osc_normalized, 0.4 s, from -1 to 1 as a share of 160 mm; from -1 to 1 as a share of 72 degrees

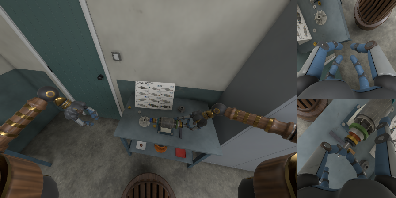R 545 -332 138, 14 43 -89, 98 -18 7, 1, tips 0 -10 163, 126 0 173, 0 10 164, -122 0 174. L 493 399 286, 0 -42 -91, -96 -25 12, 43, tips 0 31 179, 31 0 179, 0 -31 179, -32 0 179. Base. Head 0 46. Camera 115 0 896, 69 0 -72, 0 -100 0

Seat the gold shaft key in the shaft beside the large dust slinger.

[0.003, 0.004, -0.058, 0.001, -0.004, -0.003, 1.00, 0.000, 0.000, 0.000, 0.000, 0.000, 0.000, 0.000, 0.000, 0.000, 0.000, 0.000, 0.000, 0.000, 0.000, 0.000, 0.000, 0.000, 0.000, 0.55, 0.000, 0.000, 0.000, 0.000, 0.000, 0.000, 0.000, 0.000, 0.000, 0.000, 0.000, 0.000, 0.000, 0.000, 0.000, 0.000, 0.000]
